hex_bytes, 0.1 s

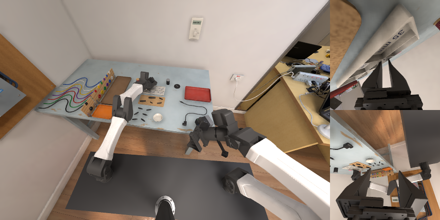R 139 544 198, -68 67 30, -54 -19 -82, 75. L -124 694 747, 37 57 73, -64 -42 64, 17. Camera 716, 0 82 58, 100 0 0

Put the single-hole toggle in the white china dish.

8008008008008008000007D68147CB81180F7FCB42
